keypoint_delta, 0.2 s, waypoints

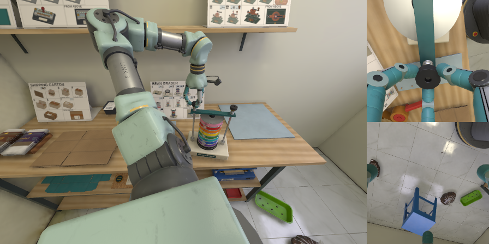R 394 326 -508, 1 100 0, 15 0 99, 140, tips 0 -79 146, 67 39 146, -68 39 147. L 56 322 511, 0 100 0, 28 0 -96, 26, tips 0 21 146, 17 -13 146, -19 -10 146. Base. Head 74 41. Camera 646, 0 66 76, 100 0 0

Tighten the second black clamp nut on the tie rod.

R500500500501500504499500495t500500501i500500500m500500500 L500499499477500515523500486t500486494i485512491m515509492 B500500500 E499500
